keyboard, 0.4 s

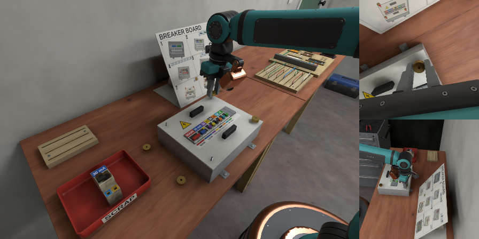R 138 363 580, 0 100 0, 86 0 51, 24. Base. Camera 460, 2 66 75, 100 -3 0

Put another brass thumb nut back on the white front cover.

> f10 x23
